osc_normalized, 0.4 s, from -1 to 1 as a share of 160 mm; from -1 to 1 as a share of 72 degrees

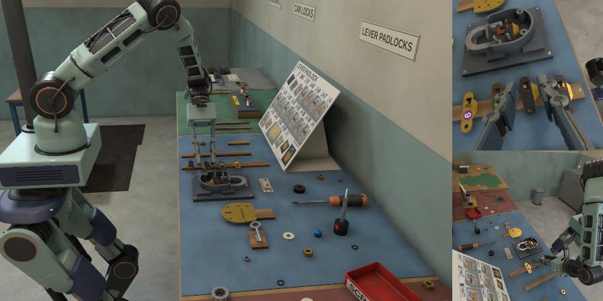R 436 72 37, 4 -70 -71, -100 -5 0, 32. Base. Camera 362 -1042 590, 11 90 -43, 99 -12 1

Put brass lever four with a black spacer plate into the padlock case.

[0.001, -0.005, -0.035, 0.000, 0.000, 0.000, 0.54, 0.000, 0.000, 0.000]
